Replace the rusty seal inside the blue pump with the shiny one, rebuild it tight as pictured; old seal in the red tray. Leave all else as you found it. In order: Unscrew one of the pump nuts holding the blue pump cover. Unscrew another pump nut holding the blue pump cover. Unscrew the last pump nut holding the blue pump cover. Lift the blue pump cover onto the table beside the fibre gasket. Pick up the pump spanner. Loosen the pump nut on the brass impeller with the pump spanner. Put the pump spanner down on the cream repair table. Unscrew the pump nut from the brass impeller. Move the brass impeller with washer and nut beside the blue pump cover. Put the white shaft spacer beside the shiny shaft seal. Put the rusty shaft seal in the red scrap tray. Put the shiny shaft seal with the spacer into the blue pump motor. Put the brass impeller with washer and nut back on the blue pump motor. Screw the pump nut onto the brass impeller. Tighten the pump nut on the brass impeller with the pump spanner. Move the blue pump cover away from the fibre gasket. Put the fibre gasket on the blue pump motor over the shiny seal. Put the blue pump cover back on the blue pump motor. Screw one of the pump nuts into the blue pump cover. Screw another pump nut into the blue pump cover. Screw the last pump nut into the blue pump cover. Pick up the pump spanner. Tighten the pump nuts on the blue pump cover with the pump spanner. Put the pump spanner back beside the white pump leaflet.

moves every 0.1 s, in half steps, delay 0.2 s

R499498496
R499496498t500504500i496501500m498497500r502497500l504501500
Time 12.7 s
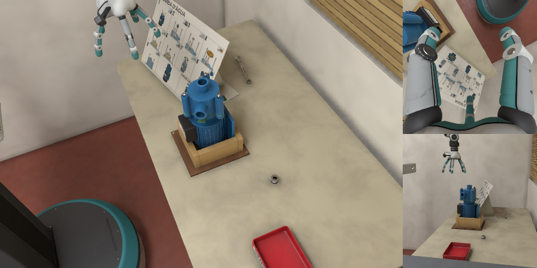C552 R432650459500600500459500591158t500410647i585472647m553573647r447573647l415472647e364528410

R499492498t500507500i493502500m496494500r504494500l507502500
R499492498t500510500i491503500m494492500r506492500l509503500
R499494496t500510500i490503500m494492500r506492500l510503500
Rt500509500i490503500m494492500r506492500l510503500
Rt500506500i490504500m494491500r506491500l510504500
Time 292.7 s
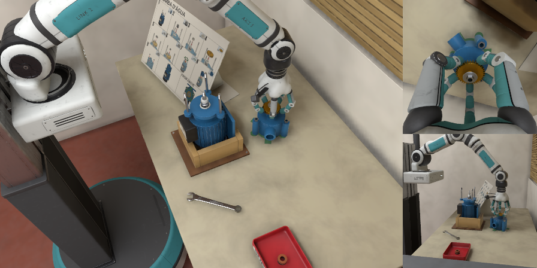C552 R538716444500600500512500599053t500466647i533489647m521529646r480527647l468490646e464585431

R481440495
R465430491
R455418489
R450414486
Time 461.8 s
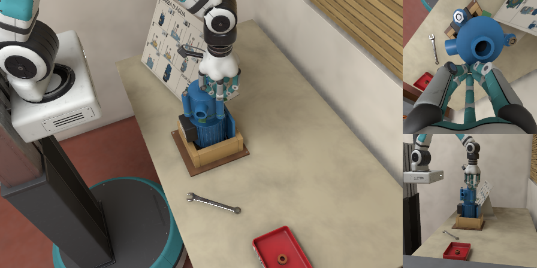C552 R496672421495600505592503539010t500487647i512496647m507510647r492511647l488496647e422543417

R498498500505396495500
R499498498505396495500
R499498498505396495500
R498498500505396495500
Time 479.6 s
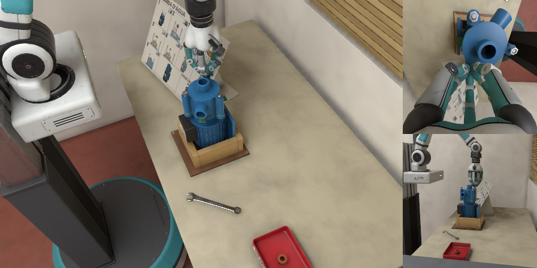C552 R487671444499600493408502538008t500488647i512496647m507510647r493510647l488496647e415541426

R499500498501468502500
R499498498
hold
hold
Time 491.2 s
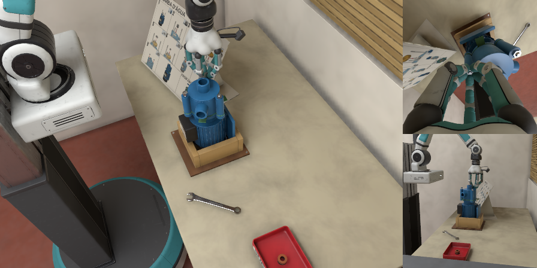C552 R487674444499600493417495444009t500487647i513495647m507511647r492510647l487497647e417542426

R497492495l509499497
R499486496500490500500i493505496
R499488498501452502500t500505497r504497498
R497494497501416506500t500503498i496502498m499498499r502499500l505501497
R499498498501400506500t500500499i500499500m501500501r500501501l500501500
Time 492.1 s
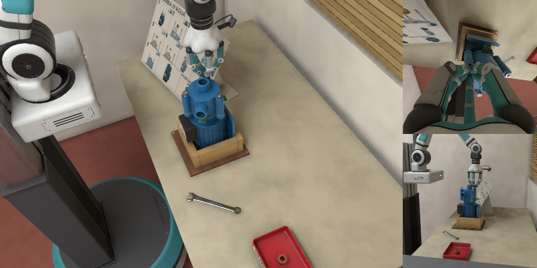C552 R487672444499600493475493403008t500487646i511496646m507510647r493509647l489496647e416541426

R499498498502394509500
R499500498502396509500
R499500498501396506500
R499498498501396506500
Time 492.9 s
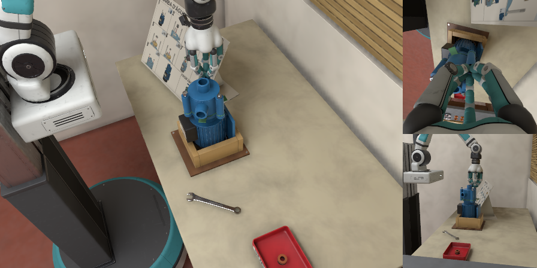C552 R487672444499600493597499474010t500487647i512496647m507511647r492510647l488496647e416541426

R498500500502396507500
R499498498502396507500
R499498498501396506500
R499498498501396506500
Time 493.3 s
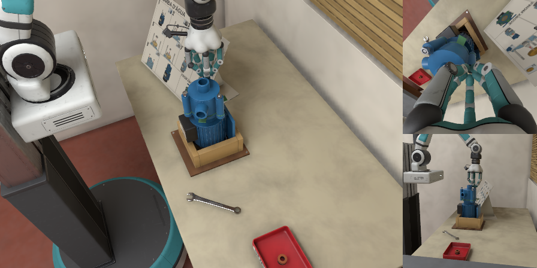C552 R487672444499600493587504549010t500487647i512496647m507511647r492510647l488496647e416541426

R499498498500396508500
R499498498502396509500
R499500498502394507500
R499500498502394507500
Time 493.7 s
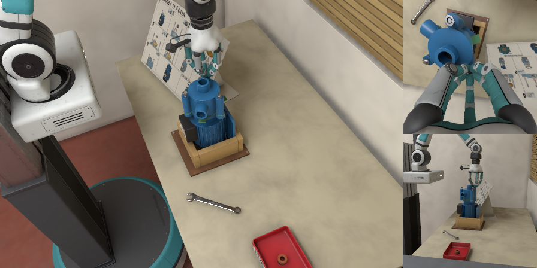C552 R487672444499600493527507596010t500487647i512496647m507511647r492510647l488496647e416541426

R499498498501396506500
R499498498501396506500
R498498500501396506500
R498498500502396507500
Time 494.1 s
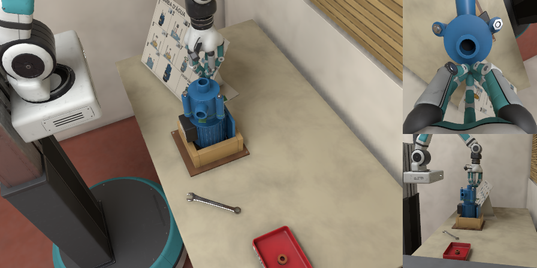C552 R487672444499600493451505587010t500487647i512496647m507511647r492511647l488496647e416541426

R499498498502396507500
R499498496501396506500
R499498498501408506500
R498498500501446504500
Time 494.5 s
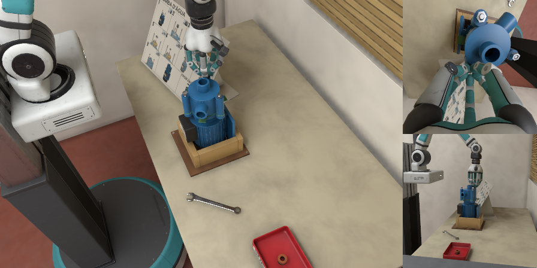C552 R487672444499600493404501528010t500487647i512496647m507511647r492511647l488496647e416541426

hold
hold
R499508498
R499516498500508498500
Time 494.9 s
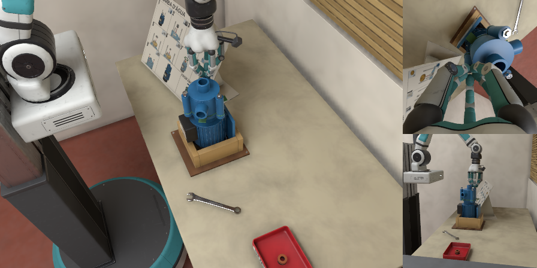C552 R487672444499600493401498485010t500487647i512496647m507511647r492511647l488496647e416541426

R497512497501544496500
R497506497499582496500t500501499
R497504495499602494500m499499499r500499500
R497504497498606493500i499501499
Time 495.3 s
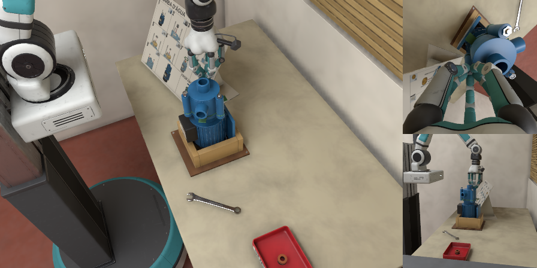C552 R487674444499600493400499498011t500486648i513496647m508511647r493511647l487496647e417541426

R497502497499606494500t500502499r500498499
R497502497499606494500t500502499m498499499r500497499l503499499
R497502495499606494500i499503499r499496499
R497502497498606493500m498499499
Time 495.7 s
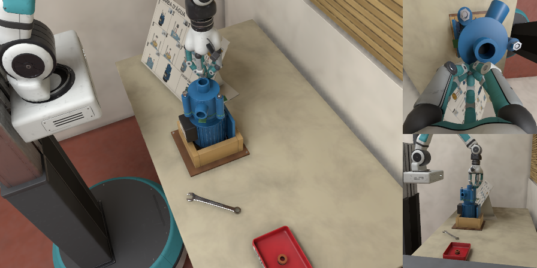C552 R487674444499600493426504567011t500486647i512494647m509511647r493512647l487496647e417541426

R497502497498608493500t500503499i499503499
R499502496499608494500m497498499r500496499l504501498
R497502495500606492500r500496499
R497502497498606491500r501495499
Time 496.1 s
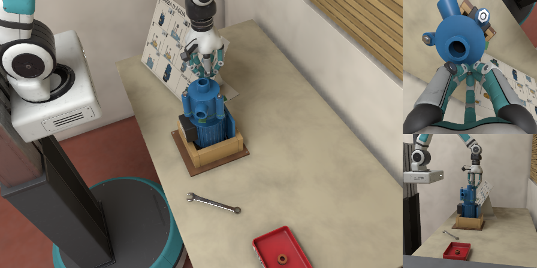C552 R487674444499600493495507600011t500486647i513496647m508511647r493512647l487495647e417542426

R499502498498606493500t500503498m495499498r501495498
R499502496499606494500i499500500r501494498l505501498
R499502496499606494500r502494497
R497502495499606494500m495499498
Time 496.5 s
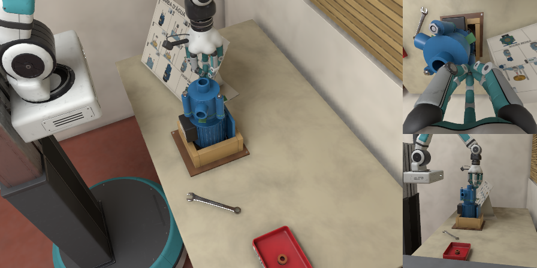C552 R487674444499600493567506574011t500487647i513496647m509510647r491511648l487496647e417541426

R497502497499606494500
R497502497498608493500m495498498r503495497l504500498
R497502495498608493500m495498498
R497504495500606492500i498503499m495497498r502494497l505500497
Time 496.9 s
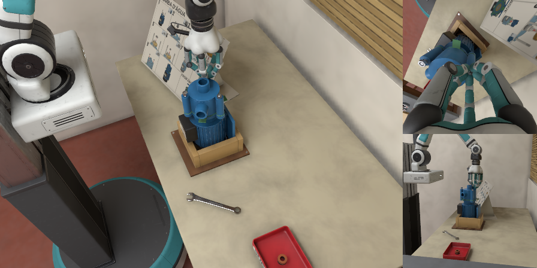C552 R487674444499600493600502506011t500487646i513495647m509511647r491511648l488497647e417541426

R497504497500606492500m494497498
R497502497499606494500r503495497
R499502496499606494500i498504499m495496497
R499504496498606493500m496495497
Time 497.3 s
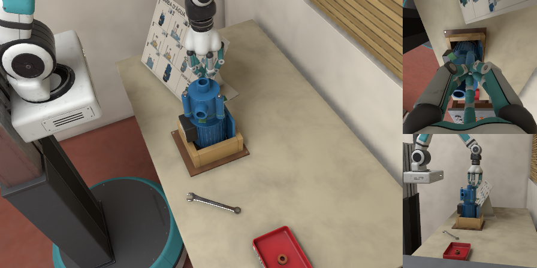C552 R487674444499600493575496434010t500487646i512494647m507512647r492510647l488496647e417541426

R497504497498608493500i498504498m496495497r502496497
R497502497500608492500i497504498m495496497
R497502497500606492500
R499502498499606494500i496504498r503496497
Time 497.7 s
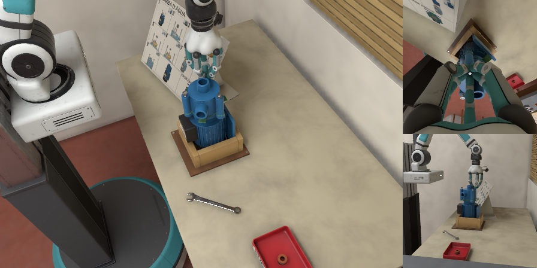C552 R487674444499600493507493400009t500487647i513495647m507511647r492510647l488496647e417542426

R499502498499606494500i496504497
R499502498499596494500t500504499m496495497
R497502495499560496500i495504497
Ri495504497m496495496l506500497
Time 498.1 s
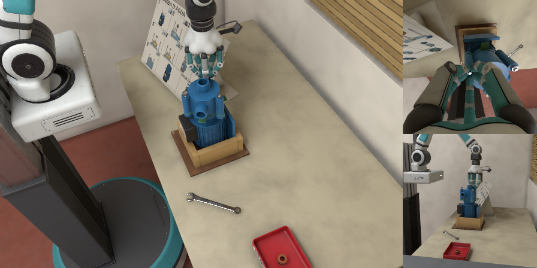C552 R487674444499600493434494425009t500487647i513496647m507510647r492510646l487496647e417541426

Rt500504498
Ri494503497
R499500496r503496498l507500497
R499492496
R499486496500492502500t500505497i493503497
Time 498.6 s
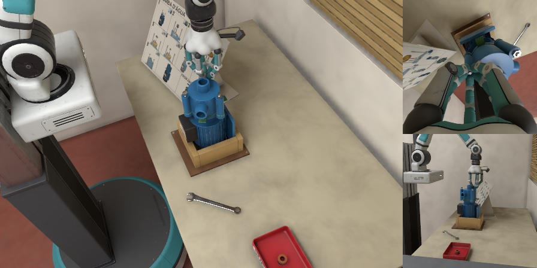C552 R487674444499600493417496444009t500487647i514497647m507511646r492510646l487496647e417541426

R497488497501454504500r503497498l507501497
R497496497501416504500t500501499i499500499m500499500r500501500l501501499
R499498498501398506500t500499500i501499500m501500501r500502501l499500500
R500498498502396507500m501501501
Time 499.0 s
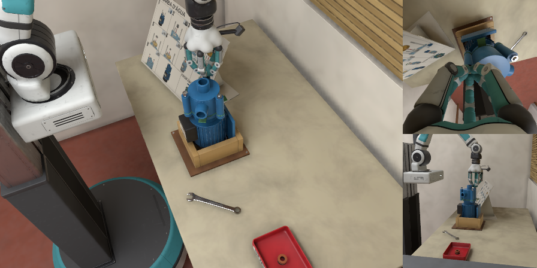C552 R487672444499600493432494427006t500489646i511498646m506509645r493508646l489496646e416541426

R500498498502396507500
R499498498501396506500
R499498498501394506500
R499498498502396509500m500499500
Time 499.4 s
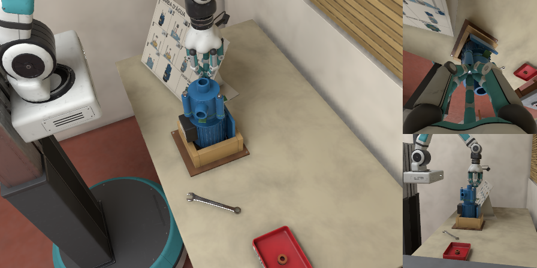C552 R487672444499600493503493400009t500487646i512497646m507511647r492510647l488496646e416541426

R499498498502396509500
R499500498502396507500
R497500497501396506500
R499498498501396506500
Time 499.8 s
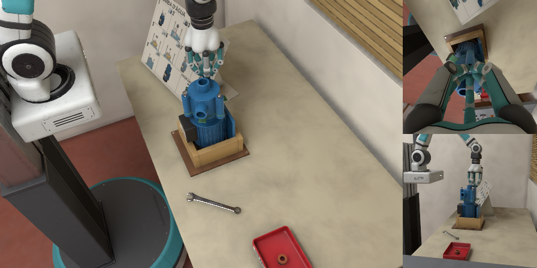C552 R487672444499600493573496432010t500487646i512497646m507511647r492510647l488496646e416541426

R498498500502394507500
R499498498502396509500
R499498498500396508500
R500498498501396506500
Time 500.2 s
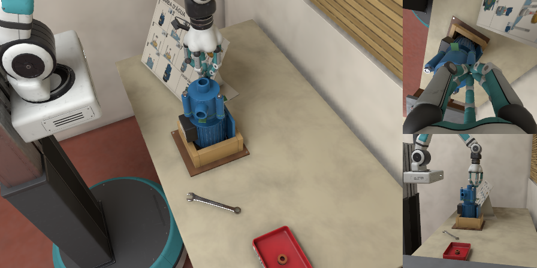C552 R487672444499600493600501503010t500487646i512497646m507511647r492510647l488496646e416541426

R499498498502396507500
R497498497502396507500
R499498498501394506500
R499500498501394506500
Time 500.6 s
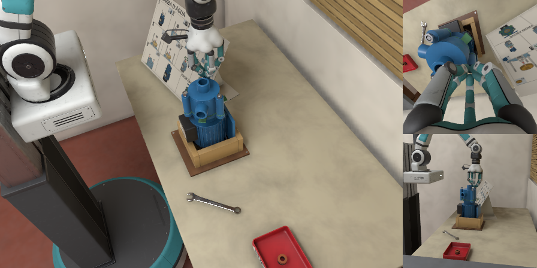C552 R487672444499600493569506572010t500487646i512497646m507511647r492510647l488496646e416541426

R498500500501396506500
R499498498501396506500
R499498498502396509500
R499498498502396509500
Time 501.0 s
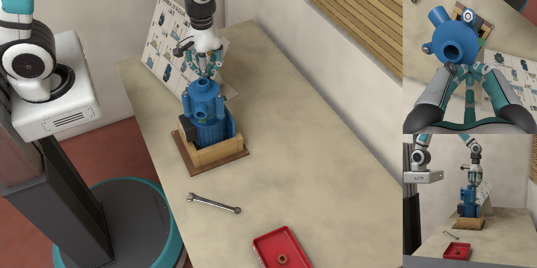C552 R487672444499600493498507600010t500487646i512497646m507511647r492510647l488496646e416541426

R499498498501396506500
R499498498501396506500
R499498498502396507500
R499498498502396507500
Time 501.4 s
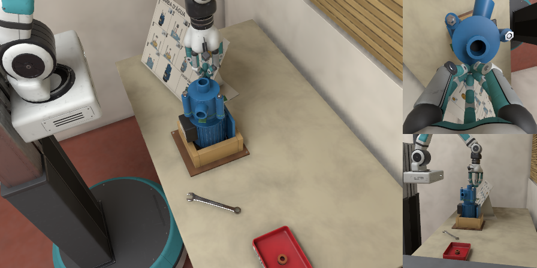C552 R487672444499600493428504570010t500487646i512497646m507511647r492510647l488496646e416541426

R499498498501396506500
R498498500501408506500
R498500500501446504500
R499500498
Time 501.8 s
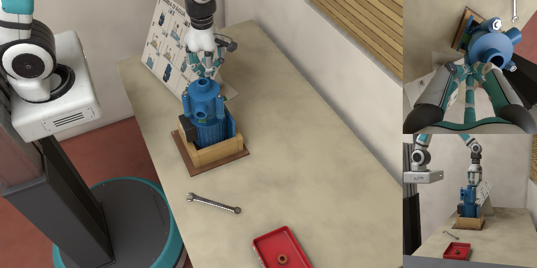C552 R487672444499600493400499500010t500487646i512497646m507511647r492510647l488496646e416541426

hold
hold
R499506498
R499514498500508498500
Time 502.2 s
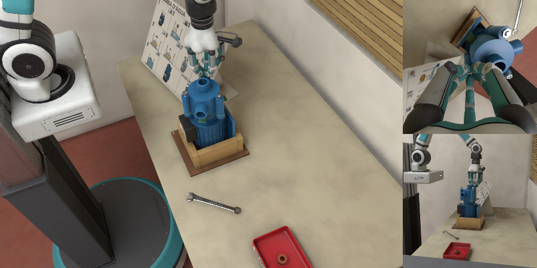C552 R487672444499600493401498485010t500487646i512497646m507511647r492510647l488496646e416541426

R499512498501542496500
R497506497499582496500
R497504497499602494500t500501500r499499500
R497504497498606493500l501500501
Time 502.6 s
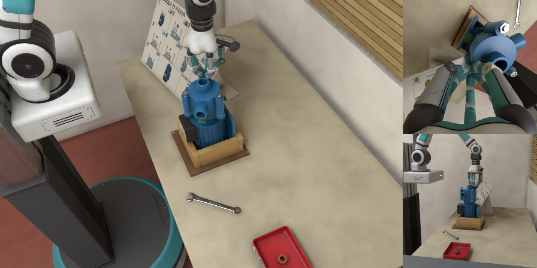C552 R487674444499600494400500506010t500487646i512496646m508510647r494511647l487496646e417541426

R497504495498606493500t500501500i499500500m499499499r499498500
R497504495499606494500m498499499r500498499
R499504498499606494500r499497499
R499504498499606494500m498499499l503501499
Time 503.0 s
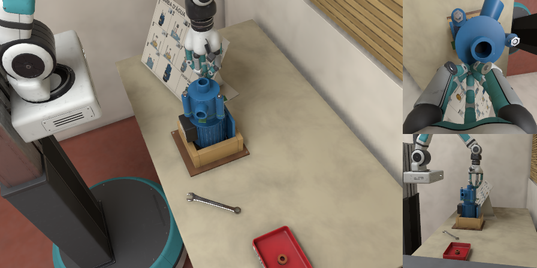C552 R487674444499600493433505574011t500487647i512495647m508510647r493512647l486496648e417541426

R499502498498606493500t500502499i499501500r500496499l503501498
R497502495498606493500l503501498
R497502495499606494500m498499498r500496499
R499502496500606492500m497499498
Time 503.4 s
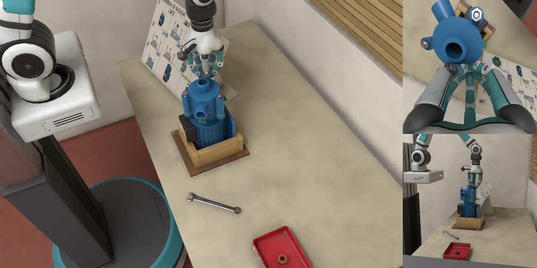C552 R487674444499600493505507600011t500487647i512495647m509510647r492511647l487496648e417542426

R499502496498606493500t500502499i499502499m496499498r501496498l504501497
R497502497498606493500r501496498l504499498
R499502498499606494500t500502499m495499499
R499502498500606492500i498502499r502496498
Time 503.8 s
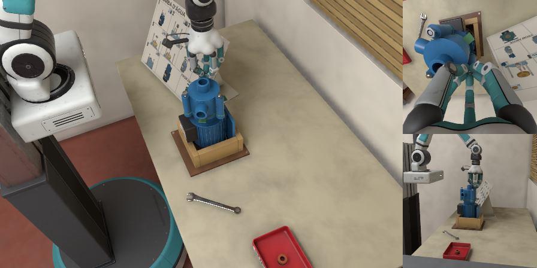C552 R487674444499600493574506567011t500487647i512495647m509511647r491511647l488497647e417542426

R499502496500606492500
R497502495499606494500m496498498
R497502495499608494500t500503499r503496497
R499504498498608493500i498504499m497496498
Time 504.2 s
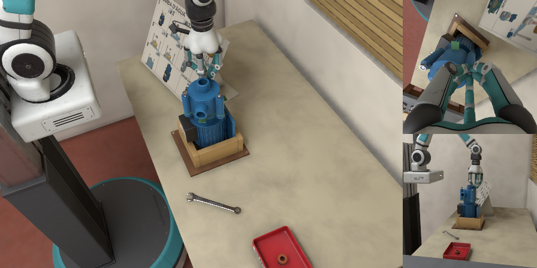C552 R487674444499600493600501496011t500487647i512494647m507512647r491511647l488496646e417541426

R499502498498606493500
R497502495498606493500r503496498
R497502495500606492500i498504498m497495497
R497502495500606492500
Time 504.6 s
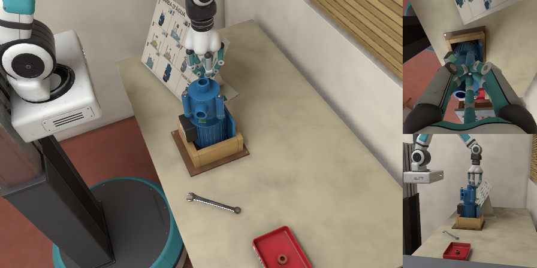C552 R487674444499600493568496427010t500488647i512495647m507512647r492510647l488496646e417542426

R497502495499606494500i497504498
R499502498498606493500m496495497l503500499
R499502496498606493500
R499502496499606494500
